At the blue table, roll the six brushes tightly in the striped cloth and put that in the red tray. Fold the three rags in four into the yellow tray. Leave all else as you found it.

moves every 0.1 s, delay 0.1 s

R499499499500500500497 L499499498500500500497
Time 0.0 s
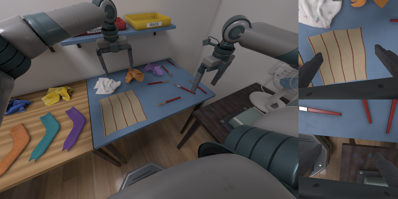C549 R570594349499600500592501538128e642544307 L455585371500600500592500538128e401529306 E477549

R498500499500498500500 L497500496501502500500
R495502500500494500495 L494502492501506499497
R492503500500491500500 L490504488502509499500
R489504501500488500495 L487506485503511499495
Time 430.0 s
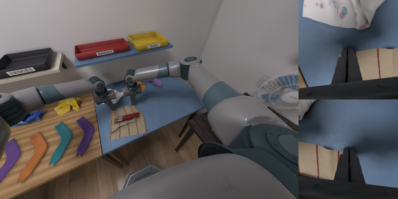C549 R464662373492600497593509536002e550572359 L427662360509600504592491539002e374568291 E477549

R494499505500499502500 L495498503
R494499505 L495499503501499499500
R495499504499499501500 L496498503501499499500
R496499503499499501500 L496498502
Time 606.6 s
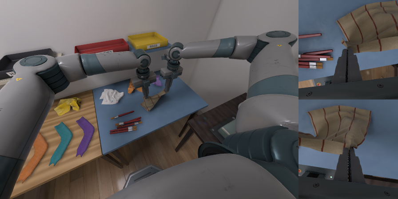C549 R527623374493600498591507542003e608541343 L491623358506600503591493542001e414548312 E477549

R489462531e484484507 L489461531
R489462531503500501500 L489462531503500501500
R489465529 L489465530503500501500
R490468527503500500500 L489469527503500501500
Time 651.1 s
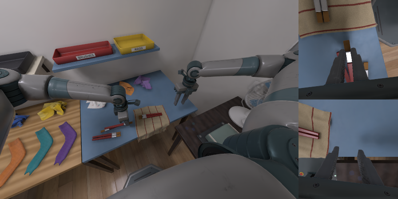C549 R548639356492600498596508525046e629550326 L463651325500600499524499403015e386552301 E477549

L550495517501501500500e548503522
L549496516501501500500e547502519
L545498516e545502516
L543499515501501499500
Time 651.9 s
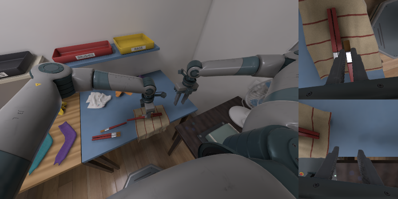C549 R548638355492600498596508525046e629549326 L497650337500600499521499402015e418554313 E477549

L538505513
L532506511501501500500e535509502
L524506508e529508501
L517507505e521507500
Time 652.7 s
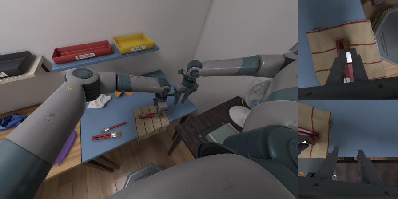C549 R548638355492600498596508525046e629549326 L513655343499600500520500402015e438560315 E477549

L500510498
L500508498
hold
L499502498
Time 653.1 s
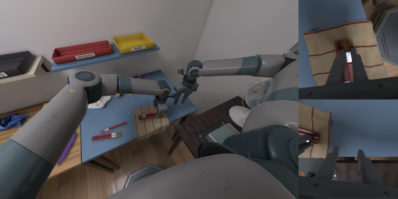C549 R548638355492600498596508525046e629549326 L514659343500600500520500402015e438563315 E477549

hold
hold
hold
hold
L500498498
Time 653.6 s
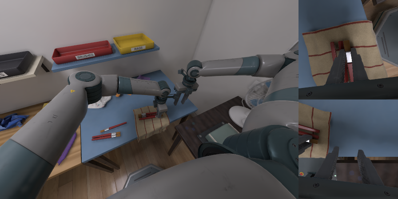C549 R548638355492600498596508525046e629549326 L514659343500600500520500402015e438564315 E477549

hold
L500497497
L500497497
hold
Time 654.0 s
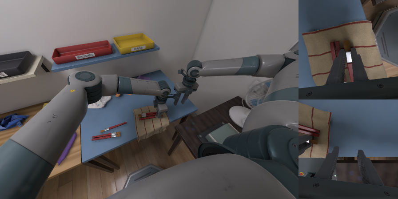C549 R548638355492600498596508525046e629549326 L514659343500600500520500402015e438563315 E477549

hold
hold
L499499502
L499499504500501500500
L499500505
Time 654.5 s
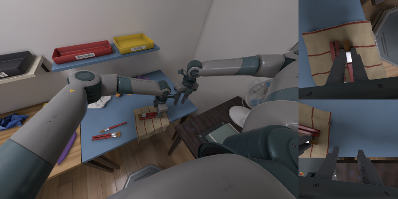C549 R548638355492600498596508525046e629549326 L514659343500600500520500402015e438563315 E477549

L499500505
L498500503
L499501501
L499501499
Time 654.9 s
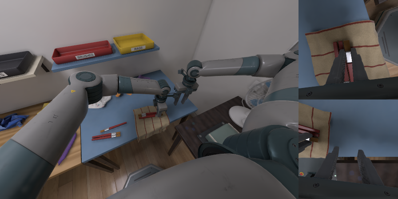C549 R548638355492600498596508525046e629549326 L513659345499600500519500402015e439564315 E477549

L500501499
hold
hold
hold
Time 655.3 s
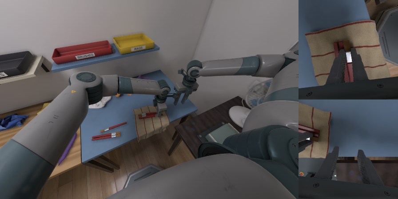C549 R548638355492600498596508525046e629549326 L513660345500600500519500402015e439564315 E477549

L499499498500500500510
L499499498500500499507
hold
L499499499500500500500
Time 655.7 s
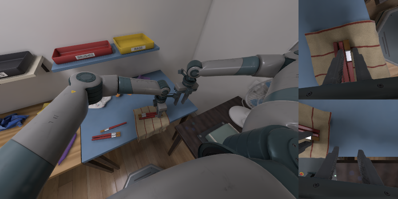C549 R548638355492600498596508525046e629549326 L513660345500600500519500402022e439564315 E477549

hold
hold
L500492499
L500485499500500500503
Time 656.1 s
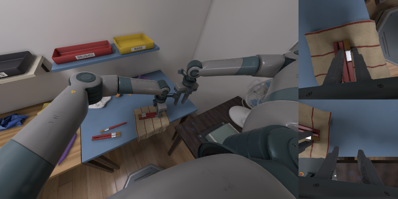C549 R548638355492600498596508525046e629549326 L513660345500600500519500402022e439564315 E477549

L499480499
L498480498500499500503
L493483496
L487487493e487489500
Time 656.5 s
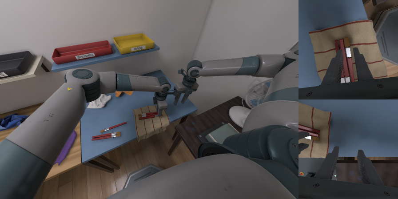C549 R548638355492600498596508525046e629549326 L513653345500600500519500402026e438561315 E477549

L475490488e474489499
L464492484500500500506e462488497
Re500502500 L453493478e453489495
L447494475e447490492
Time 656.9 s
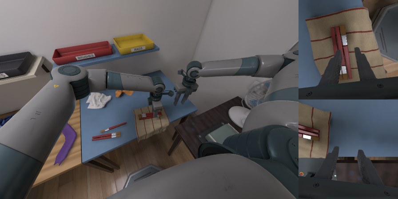C549 R548639355492600498596508525046e628550326 L503651341500600500520500402032e429558315 E477549

L442495473e443490489
L441495472500500500504e441490485
L441496473e443492482
L444496474e446493480
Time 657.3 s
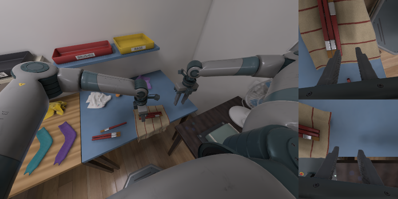C549 R548638355492600498596508525046e629550326 L483648332500600501520501402036e408553311 E477549

L446499475e451494479
L447502475e453497477
L447504475e452498474
L445505474499499500503e451499470
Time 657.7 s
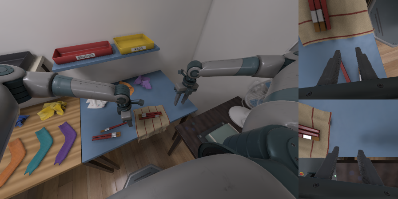C549 R548638355492600498596508525046e629550326 L464649323500600501520501402036e389550303 E477549

L445506474e453498468
L445507475e456501466
L449507476e459500466
L454507478e464503467
